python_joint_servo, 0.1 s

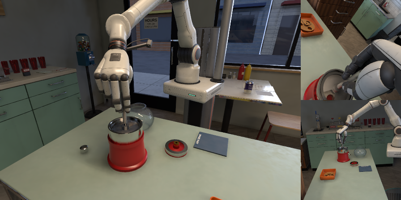R joints 1 21 100 35 42 -85, 689 99 219, 2 3 -100, 76 65 4, 3, tips 23 52 177, 34 76 178, 9 78 178, -14 61 79, -31 60 72. Torso joints 589. Base. Camera 1019 505 450, -70 -61 -38, -65 76 -1
arm.servo_j([0.023, 0.367, 1.752, 0.606, 0.742, -1.480])
arm.gripper.move(0.003)
arm.move_thumb(0.023, 0.052, 0.177)
arm.move_index(0.034, 0.076, 0.178)
arm.move_middle(0.009, 0.078, 0.178)
arm.move_ring(-0.014, 0.061, 0.079)
arm.move_little(-0.031, 0.060, 0.072)
torso.move(0.589)
base.move(0.000, 0.000, 0.000)

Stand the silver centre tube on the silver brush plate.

arm.servo_j([0.024, 0.368, 1.755, 0.613, 0.737, -1.486])
arm.gripper.move(0.000)
arm.move_thumb(0.022, 0.063, 0.173)
arm.move_index(0.032, 0.070, 0.176)
arm.move_middle(0.009, 0.073, 0.175)
arm.move_ring(-0.015, 0.060, 0.079)
arm.move_little(-0.031, 0.059, 0.072)
